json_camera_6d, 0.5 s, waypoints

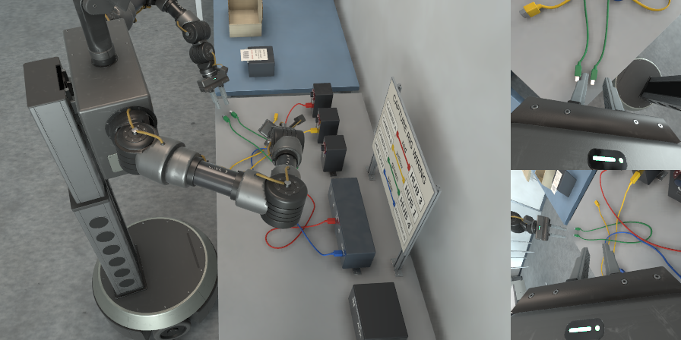R 59 -121 1564, -8 -16 98, 79 60 17, 25. L -130 -259 1856, 33 85 40, -78 49 -40, 28. Base. Camera 2139, 0 -63 -78
{"right": {"position": [0.059, -0.121, 1.564], "rotation": [0.613, -0.786, -0.078, 0.786, 0.596, 0.165], "gripper": 0.025}, "left": {"position": [-0.130, -0.259, 1.856], "rotation": [0.534, 0.183, -0.826, -0.779, 0.487, -0.396], "gripper": 0.028}, "base": [0.000, 0.000, 0.000]}

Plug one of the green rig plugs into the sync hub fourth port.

{"right": {"position": [0.059, -0.120, 1.564], "rotation": [0.613, -0.786, -0.078, 0.785, 0.597, 0.165], "gripper": 0.025}, "left": {"position": [-0.122, -0.218, 1.894], "rotation": [0.540, 0.179, -0.822, -0.774, 0.490, -0.401], "gripper": 0.028}, "base": [0.000, 0.000, 0.000]}
